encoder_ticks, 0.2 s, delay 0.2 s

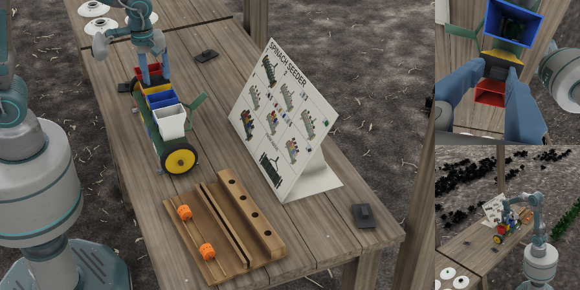R joints 29 5 115 0 59 -97, 401 -202 194, 1 0 -100, -93 37 -1, 44. Torso joints 115. Base. Camera -400 -1503 1196, 48 60 -64, 75 -66 -5
2373,2108,3362,2048,2717,949,44,115,0,0,2048

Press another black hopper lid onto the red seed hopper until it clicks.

2345,2071,3330,2049,2785,988,44,115,0,0,2048
